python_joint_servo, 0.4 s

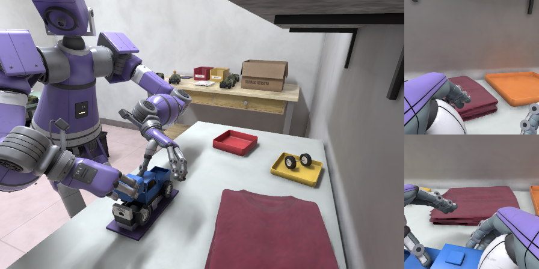R joints 49 22 4 99 61 -89 11, 528 -171 130, -15 60 -79, 97 24 0, 46, tips 15 17 124, 23 78 125, 5 78 125, -10 43 56. L joints 79 23 -73 106 7 -65 107, 563 -83 136, 32 -57 -75, -95 -24 -22, 96, tips 17 12 123, 21 -106 124, 4 -106 125, -13 -107 122. Torso joints 453. Base. Camera 961 -444 475, -54 75 -39, 81 59 2
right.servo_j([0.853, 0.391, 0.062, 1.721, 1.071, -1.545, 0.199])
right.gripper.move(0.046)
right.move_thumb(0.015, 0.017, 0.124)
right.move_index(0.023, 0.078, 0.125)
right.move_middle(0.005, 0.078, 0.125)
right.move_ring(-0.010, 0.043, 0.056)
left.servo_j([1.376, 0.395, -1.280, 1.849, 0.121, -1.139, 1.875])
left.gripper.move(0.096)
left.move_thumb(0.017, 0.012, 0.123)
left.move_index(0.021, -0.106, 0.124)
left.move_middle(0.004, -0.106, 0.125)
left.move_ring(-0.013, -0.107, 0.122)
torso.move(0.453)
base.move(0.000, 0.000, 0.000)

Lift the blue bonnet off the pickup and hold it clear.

right.servo_j([0.868, 0.455, 0.146, 1.643, 1.108, -1.536, 0.176])
right.gripper.move(0.031)
right.move_thumb(0.018, 0.054, 0.112)
right.move_index(0.022, 0.057, 0.121)
right.move_middle(0.005, 0.057, 0.119)
right.move_ring(-0.010, 0.044, 0.056)
left.servo_j([1.475, 0.250, -1.306, 1.802, 0.239, -1.371, 1.787])
left.move_thumb(-0.012, 0.005, 0.119)
